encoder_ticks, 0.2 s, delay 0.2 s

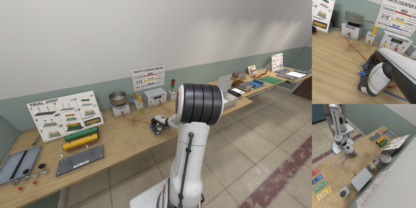R joints 34 14 134 -76 -42 85, 539 -113 2, 14 35 -93, 99 -8 12, 9, tips 24 45 155, 25 88 157, 9 62 105, -14 57 94, -30 55 85. Torso joints 426. Base. Camera 19 117 707, 72 -35 -60, -44 -90 0
2436,2211,3570,1182,1575,3011,9,24,45,155,25,88,157,9,62,105,-14,57,94,-30,55,85,426,0,0,2048

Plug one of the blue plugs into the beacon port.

2436,2214,3574,1194,1575,2998,2,24,49,154,25,83,157,9,62,105,-14,57,93,-30,55,84,426,0,0,2048
